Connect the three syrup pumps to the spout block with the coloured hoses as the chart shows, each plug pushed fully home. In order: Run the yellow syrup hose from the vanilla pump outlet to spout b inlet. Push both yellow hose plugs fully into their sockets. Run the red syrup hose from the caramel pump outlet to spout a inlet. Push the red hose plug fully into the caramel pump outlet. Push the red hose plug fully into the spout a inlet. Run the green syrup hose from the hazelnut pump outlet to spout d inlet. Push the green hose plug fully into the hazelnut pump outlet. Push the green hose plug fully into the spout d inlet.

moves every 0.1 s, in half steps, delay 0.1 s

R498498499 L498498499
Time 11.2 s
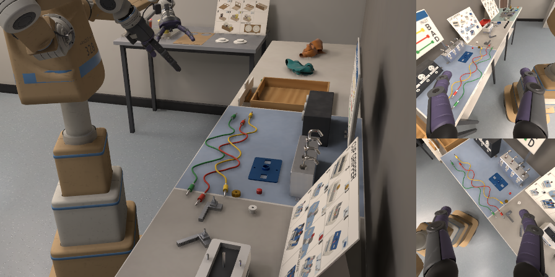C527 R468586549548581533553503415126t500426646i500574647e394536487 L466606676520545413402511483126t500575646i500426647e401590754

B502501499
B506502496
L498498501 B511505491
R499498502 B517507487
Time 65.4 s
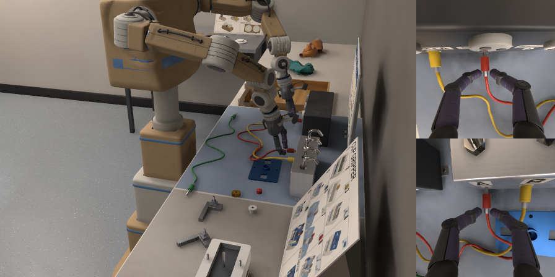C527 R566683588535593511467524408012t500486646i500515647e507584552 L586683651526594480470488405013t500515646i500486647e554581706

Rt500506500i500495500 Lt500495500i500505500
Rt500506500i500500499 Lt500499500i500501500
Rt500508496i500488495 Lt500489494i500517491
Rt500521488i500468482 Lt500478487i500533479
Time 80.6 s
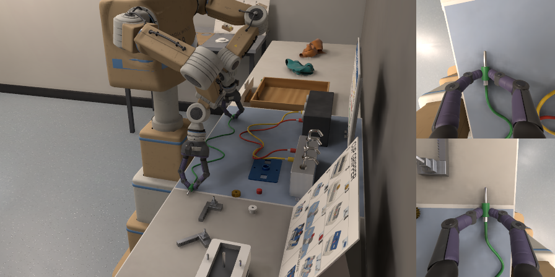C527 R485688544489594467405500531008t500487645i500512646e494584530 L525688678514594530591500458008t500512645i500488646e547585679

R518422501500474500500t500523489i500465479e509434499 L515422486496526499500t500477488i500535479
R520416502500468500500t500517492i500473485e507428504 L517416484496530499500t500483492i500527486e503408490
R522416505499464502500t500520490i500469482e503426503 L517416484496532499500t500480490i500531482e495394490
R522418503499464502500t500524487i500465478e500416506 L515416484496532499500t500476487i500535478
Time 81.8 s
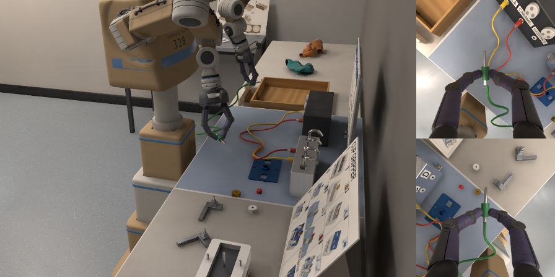C527 R511644545514594469409499458008t500487645i500512646e487545529 L545644658529596504544490411008t500512645i500488646e546543690

R580496506501464498500t500521490i500469482 L559496443494532498500t500478489i500533480
R580510504501464498500t500524487i500465477 L559508443494534498500t500474486i500538476
R574524504501464498500t500528484i500461473 L556520448492532498500t500471483i500541471
R564540503501464498500t500531481i500457468 L552536453493532496500t500468480i500545466
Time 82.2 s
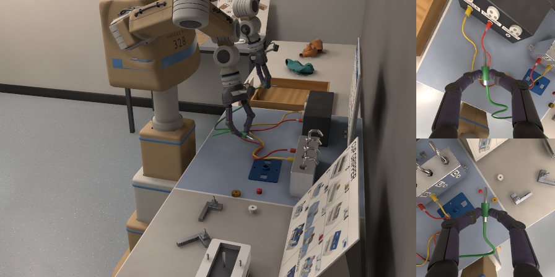C527 R529645545521594474423499436008t500486645i500511646e489549529 L558644644529596494521487403008t500513645i500488646e548547691

R556554501501464498500t500533479i500454464 L548552460493532496500t500467479i500546464
R544566499501464498500 L539566470492532498500
R532576499501462498500e501574482 L531576480492534498500
R520580498502464499500e494582477 L522582490492534498500
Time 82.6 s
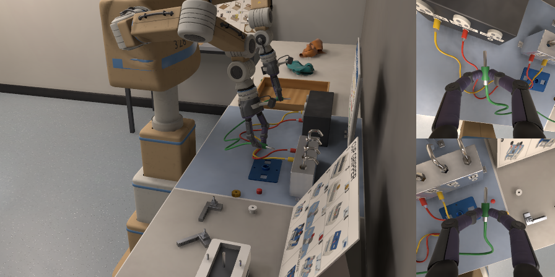C527 R541658545527594481443499418008t500487645i500511646e492561527 L569657635527595483497483402008t500512645i500488646e552559692

R512580495501464498500e489574480 L514584496492532498500e515586526
R507572498501468496500 L510576501492528498500
R504558499501474498500e490556491 L507562504494522498500e503566518
R502542501501484498500 L503544503496514499500e501548511
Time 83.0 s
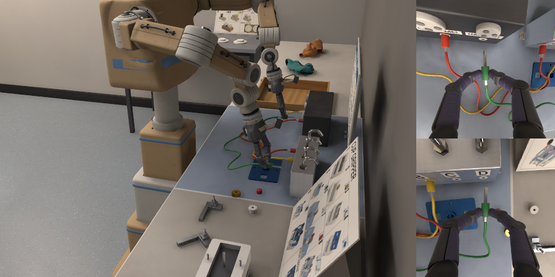C527 R544674544531594489465500406008t500487645i500511646e490574524 L573674634524593473475479406008t500512645i500488646e554574696

R500528500 L499530502e499532504
R498512501t500531482i500456467 L499514504t500470481i500544467e499520498
R497502503t500526486i500462474 Lt500475486i500538475e499510502
Rt500520491i500469482 Lt500480490i500531482
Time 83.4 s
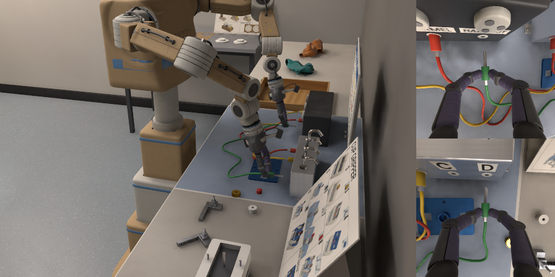C527 R545680544532594490470500405008t500487645i500512646e489578524 L573679634523593471471478407008t500512645i500488646e554578697

Rt500515494i500476488 L498498501t500485493i500524488
hold
Rt500516493
hold
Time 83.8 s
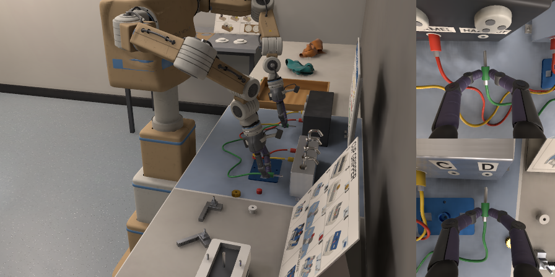C527 R545680544532594490470501405009t500486646i500511646e489578524 L573680634523593471471478407009t500513645i500487646e554579697

hold
hold
R502500499 L506498500501500498500
R509504497501498502500 L513500498501498498500
R514506496 L515500498
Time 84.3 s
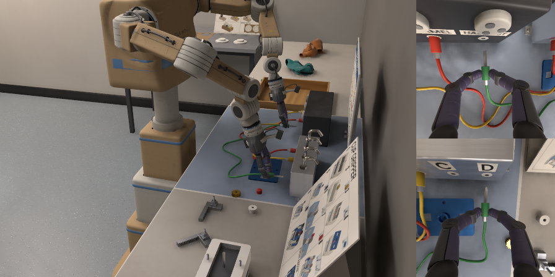C527 R546681543531595491470501405009t500486646i500511646e490578525 L575680633523593472471479407009t500513645i500487646e553579696

R514502496 L515498498499498498500
R514500496500500500500 L515498498499496498500
R513498498 L513498498499496498500
R513498498 L511498497
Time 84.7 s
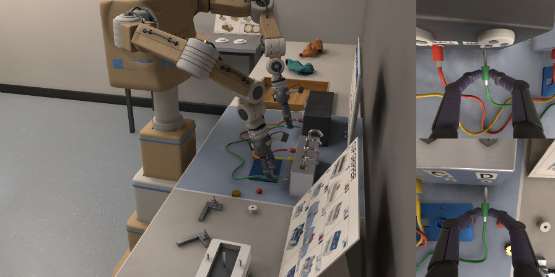C527 R549682542531595491470501404009t500486646i500511646e491579526 L579680632525592472473478406009t500513645i500487646e553580695

R513498498 L513498498
R511496497 L513498498
R511496497 L515496498t500482492i500527486
R513498498 L520494496t500479489i500531482
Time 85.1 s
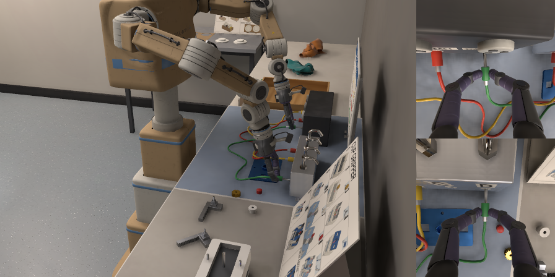C527 R552682541531595491470501404009t500486646i500511646e493580528 L580680632525593472473478406009t500513645i500487646e553580694

R514498496 L526494496t500476487i500536478
R514498496 L516500496t500478486i500531478
R514494496t500520490i500472484 L509498499t500475484i500534474
Rt500525487i500466479 L504498499t500502503i500497504
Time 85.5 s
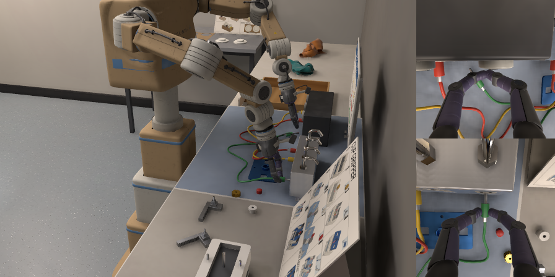C527 R554682540530595492471501404009t500486646i500511646e494580529 L585680630526592471473478406000t500506643i500496642e552581692

R509496499t500528484i500462474 L502498501
Rt500531481i500458469 Lt500501503
Rt500533479i500455465 Lt500497501i500502502
R498496501500500500500t500533479i500454464 Lt500497499i500503499
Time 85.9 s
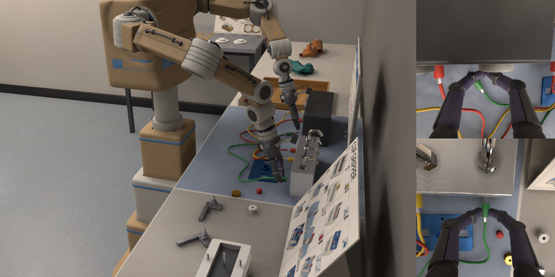C527 R555682540530595492471501404008t500487645i500511645e494580529 L585680630526592471473478406000t500508646i500493646e552581692

Lt500484491i500523487
Lt500472482i500539471
Lt500467477i500545462
Lt500469477i500543463
L495498503t500471479i500541465
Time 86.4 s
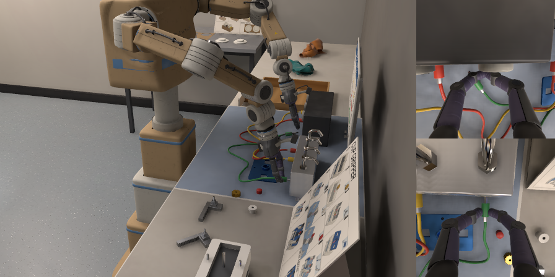C527 R555682540530595492471501404007t500487645i500511645e494580529 L585680630526592471473478406000t500505645i500496645e552581692

Rt500530482i500458469 L486498506500498500500t500485488i500526481
Rt500526485i500462474 L476498509504492501500t500507498i500498497
Rt500529483i500458470 L477498507508480500500t500520501i500480502
Rt500527485i500461473 L480498504513470500500t500519502i500478503
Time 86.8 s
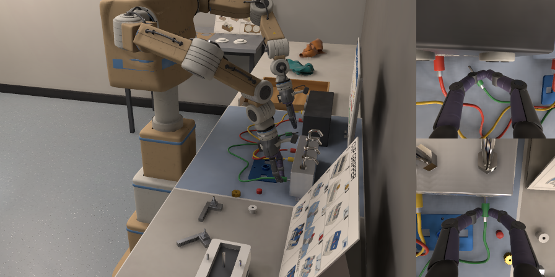C527 R555682540530595492471501404008t500487645i500511646e494580529 L582680631527593474478480405000t500509643i500496643e552581692

Rt500522489i500468480 L481500507515466498500t500514503i500482504
Rt500516493i500476487 L481502507515466498500i500492501
L483504507515466500500t500500501i500498500
Rt500516493i500476488 L486502506515468500500t500499500
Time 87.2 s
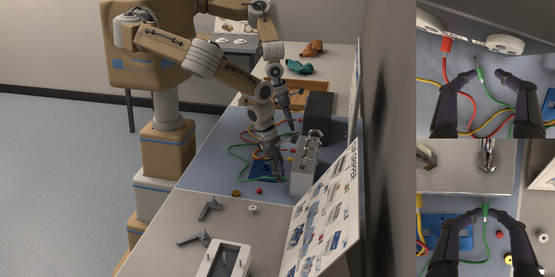C527 R555682540530595492471501404009t500486645i500511646e494580529 L578681633531595494506491401033t500525646i500476647e548583681

L486502506513472500500t500498500i500501500
Rt500519491i500473485 L488504507511476499500
Rt500523489i500468481 L492502506509484499500
Rt500526486i500464477 L496498505504490499500i500501500
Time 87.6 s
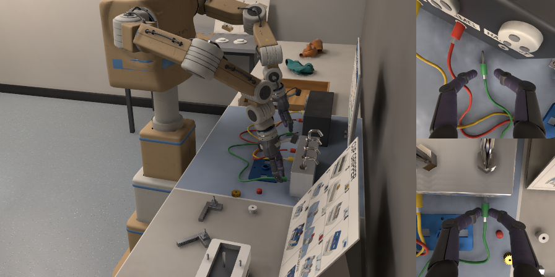C527 R555682540530595492471501404008t500486645i500511646e494580529 L576683634532595507523499403030t500523646i500477647e543586672

Rt500529483i500460472 L496498505
Rt500532480i500457467 Lt500499500i500501500
Rt500534478i500455464
Rt500530482i500458469
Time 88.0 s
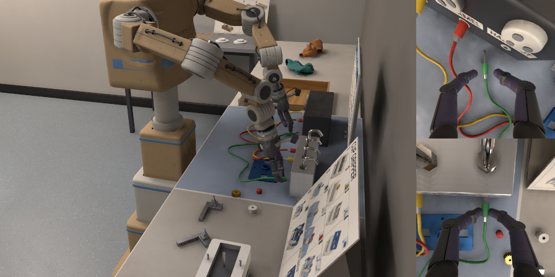C527 R555682540530595492471501404007t500487645i500511645e494580529 L576683634531595508525500403029t500523646i500478647e542586671

Rt500526485i500462474
Rt500529483i500458470
Rt500532479i500455464
Rt500533479
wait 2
L500508506t500499500i500503499
L501518509500502500500t500494498i500510497
L502524507t500497499i500506498e491530495
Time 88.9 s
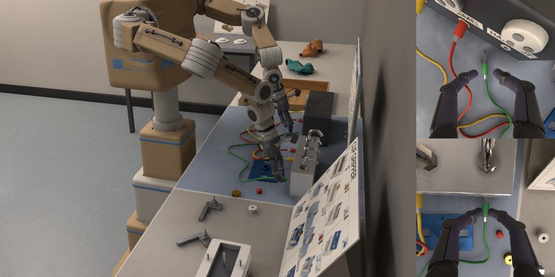C527 R555682540530595492471501404007t500487645i500511645e494580529 L576684634531595508525500403027t500522646i500479646e542588671

L501526504t500492497i500512496e488532498
L496522505t500502502i500496502
L497512503
Lt500505502i500492503
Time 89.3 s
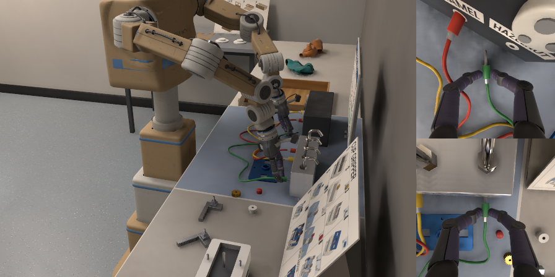C527 R555682540530595492471501404007t500487645i500511645e494580529 L577690635531595508524500403015t500518645i500486645e540593671

hold
Rt500530482i500458468 L497500503
Rt500532479i500455463 Lt500496500i500504500
hold
Rt500531481i500457467
Rt500526486i500463475 Lt500495500i500505500
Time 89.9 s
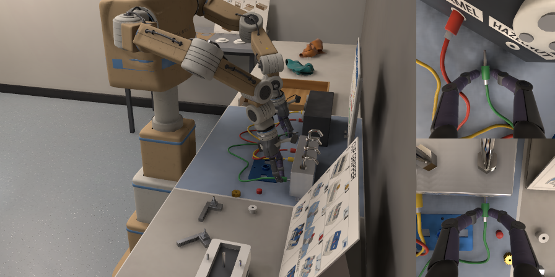C527 R555682540530595492471501404007t500487645i500511645e494580529 L577690635532595508524500403017t500517646i500483646e540593671

Rt500528484i500460471 Li500505500
Rt500531481i500456466 Lt500495500
Rt500533479i500455464 Lt500494498i500509497
Rt500530482i500458469 Lt500480490i500529484
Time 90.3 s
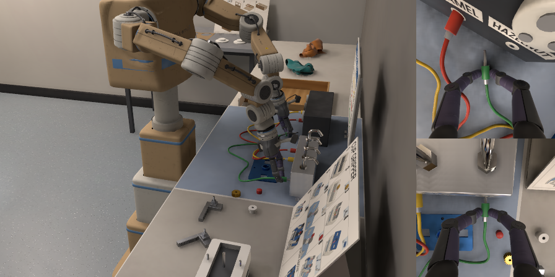C527 R555682540530595492471501404007t500487645i500511645e494580529 L577690635532595508524500403013t500515646i500485647e540592671

Rt500527485i500461473 Lt500469480i500544468
Rt500530482i500458469 Lt500466478i500547463
Rt500533479i500455464 Lt500467478
Lt500468479
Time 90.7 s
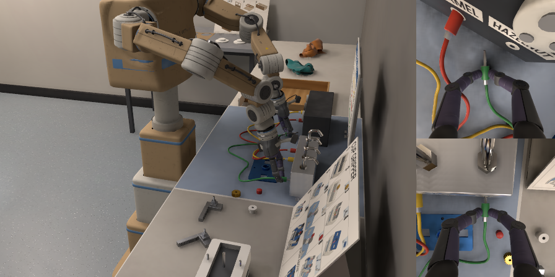C527 R555682540530595492471501404007t500487645i500511645e494580529 L577690635532595508524500403008t500512645i500487646e540593671

hold
hold
L496492505500504500500
L496484505496512501500
L498474506491522501500t500470482i500545467
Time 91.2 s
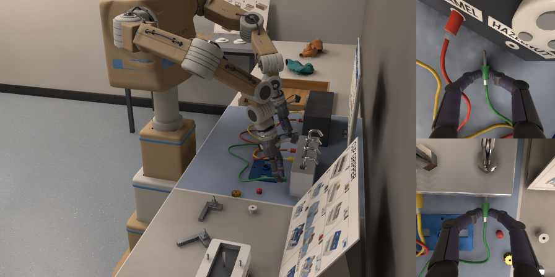C527 R555682540530595492471501404007t500487645i500511645e494580529 L577689635532595505520499402008t500511644i500487646e542591674

L496468505487530502500t500475486i500539474
L496468505487534502500t500473484i500542471
L496468505487534502500t500470481i500546466
Rt500528484i500459471 L493468504486534504500t500468479i500547463
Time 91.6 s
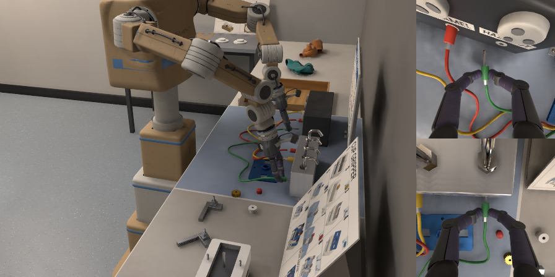C527 R555682540530595492471501404007t500487645i500511645e494580529 L576682635530595489496490401008t500512645i500487646e550584687

Rt500523489i500466479 L491470503486532504500
Rt500517492i500473485 L487480502487530502500
Rt500515494i500477488 L485492500489526503500
L490500499491518501500
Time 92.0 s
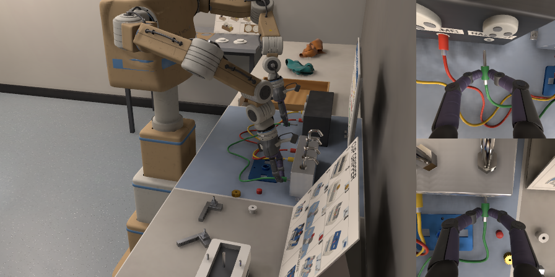C527 R555682540530595492471501404008t500486645i500511645e494580529 L574679634524594474475480405008t500512645i500487646e553580697

Rt500516493 L494502500496510501500t500473484i500542471
Rt500518491i500474486 L498502501t500478488i500536478
Rt500522489i500470482 Lt500484492i500528485
Rt500518491i500475486 Lt500486494i500525488
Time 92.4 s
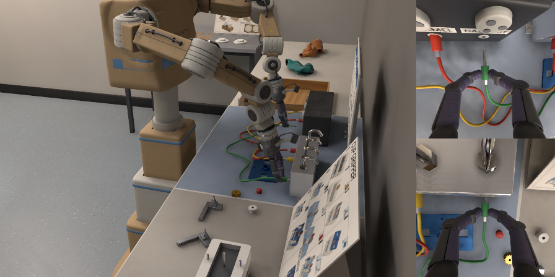C527 R555682540530595492471501404008t500486646i500511645e494580529 L574679634523593472470479407009t500512645i500487646e554581699

Rt500522489i500470482
Rt500527485i500464476
Rt500530482i500460471 L502502499
Rt500532480i500456467 L509506497498500499500
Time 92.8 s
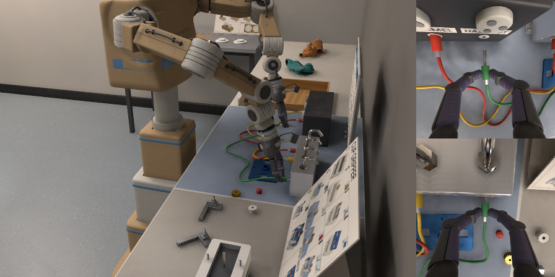C527 R555682540530595492471501404008t500487645i500511645e494580529 L574680634523593471471479407009t500513646i500488646e554581698

Rt500527484i500462474 L514506496
Rt500522489i500468481 L514504496
Rt500518491i500473485 L512502495501500498500
Rt500517492i500474486 L512500495
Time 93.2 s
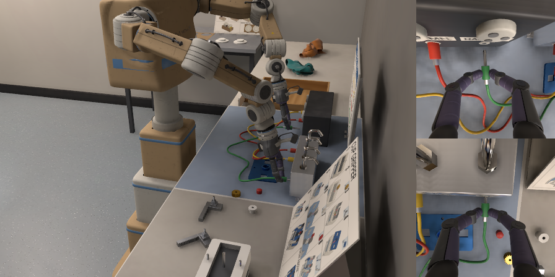C527 R555682540530595492471501404008t500487645i500511645e494580529 L577682632523593471470478407009t500513646i500488646e553583696

Rt500521490i500470483 L513500498
Rt500521490 L513498498
L511496497498500499500
Rt500525487i500466478 L511496497
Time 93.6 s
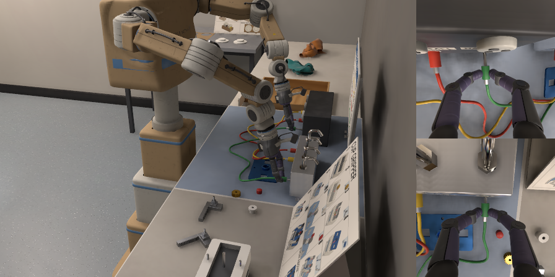C527 R555682540530595492471501404008t500486645i500511645e494580529 L580682631523593471470478407009t500513646i500488646e553583695

Rt500528484i500462474 L513496498
L511496497
L513496498
Rt500523488i500468480 L516496496t500480490i500529484
